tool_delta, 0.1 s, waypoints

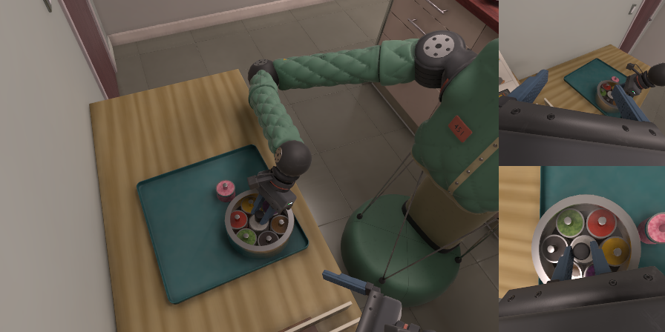R 24 862 438, -37 89 -28, -60 0 80, 29. L 107 610 138, -82 33 46, 50 3 87, 110. Camera 950, 0 82 57, 100 1 0

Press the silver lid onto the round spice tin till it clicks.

R501500500500498500509 L499499501500500500500
